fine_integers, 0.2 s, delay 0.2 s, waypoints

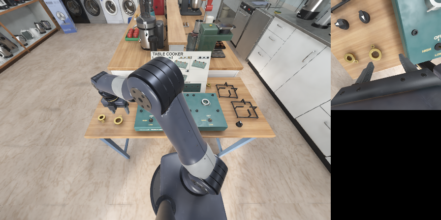R 376 415 120, 0 0 -100, -5 -100 0, 74. Base. Head 0 55. Camera 13 155 655, 57 0 -82, 0 -100 0
37607,41474,12030,31382,-790,1,7400,0,0,0,-17,9587

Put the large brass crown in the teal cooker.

37416,46474,9630,31449,-791,8,7400,20,-25,3,50,9422
